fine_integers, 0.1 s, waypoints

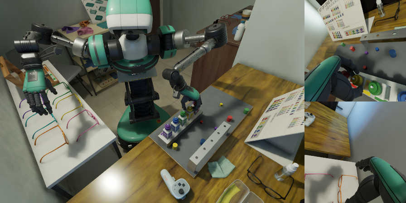R 444 -398 277, 0 0 -100, 100 0 0, 96, tips 15 -12 123, 21 106 124, 4 106 125, -13 107 122, -28 104 102. L 502 207 120, 0 -2 -100, -25 -97 1, 32, tips 15 -24 124, 23 -70 125, 6 -70 125, -10 -40 66, -22 -40 59. Base. Camera 987 -66 706, -70 12 -70, 22 97 -5
44375,-39807,27673,22213,22213,-22,9600,1495,-1203,12306,2111,10564,12424,395,10632,12533,-1254,10668,12163,-2815,10435,10223,50205,20683,11955,31024,-3874,75,3155,1485,-2389,12392,2334,-7043,12542,622,-7045,12493,-990,-4004,6576,-2169,-3951,5938,0,0,0

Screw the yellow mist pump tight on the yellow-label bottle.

44360,-39822,27691,22212,22218,-4,9600,1492,-1200,12307,2113,10562,12425,393,10631,12533,-1256,10666,12164,-2816,10434,10224,50181,20723,12048,31284,-1411,-43,3088,1504,-2454,12395,2430,-6956,12538,621,-7051,12490,-995,-4002,6565,-2122,-3944,5847,30,-21,-5
